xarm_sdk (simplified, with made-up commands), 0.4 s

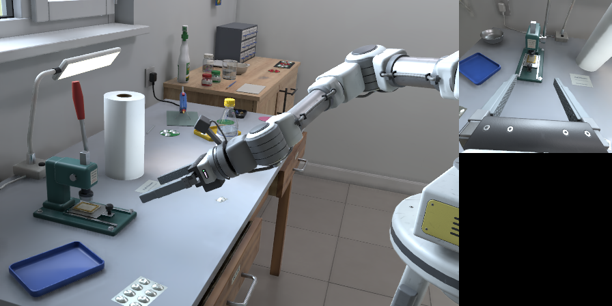R 552 269 87, 77 39 -51, 45 -89 0, 80. Camera -103 848 494, 59 -72 -35, -75 -65 7
arm.set_servo_cartesian([552.5, 268.9, 87.1, -179.8, -59.5, 26.7])
arm.set_gripper_position(850)

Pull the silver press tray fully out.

arm.set_servo_cartesian([571.4, 305.9, 74.2, -180.5, -57.0, 22.8])
